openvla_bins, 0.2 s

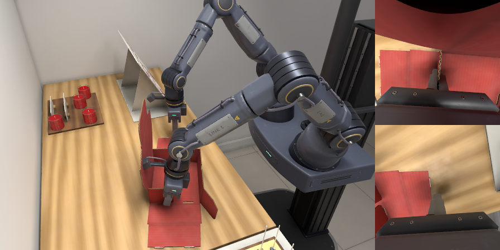R -49 20 1182, 0 82 57, -3 -57 82, 0. L -61 228 907, -21 80 56, -1 -58 82, 2. Base. Camera 726, 0 -82 -58

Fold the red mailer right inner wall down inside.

129 136 130 128 128 128 0 128 128 128 128 128 128 0 128 128 128
